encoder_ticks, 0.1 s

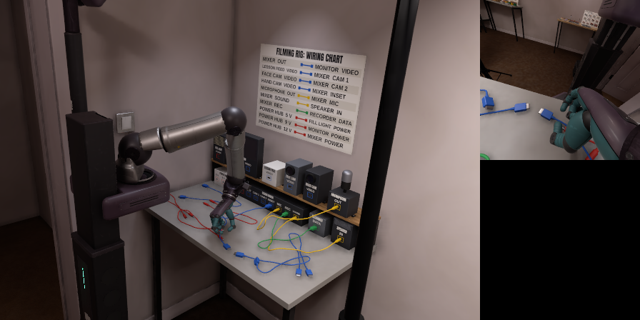R joints 40 71 34 100 121 -76 47, 344 -172 44, -5 -40 -92, -99 12 0, 12, tips 18 28 107, 17 66 108, 6 44 74, -10 40 66, -21 39 59. Torso joints 790. Base. Camera -594 -1186 858, 66 67 -34, 72 -69 5
2506,2861,2439,3181,3429,1180,2578,12,18,28,107,17,66,108,6,44,74,-10,40,66,-21,39,59,790,0,0,2048

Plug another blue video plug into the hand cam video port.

2519,2880,2423,3167,3425,1192,2580,17,17,24,107,16,70,108,6,43,75,-10,40,66,-21,39,59,790,0,0,2048
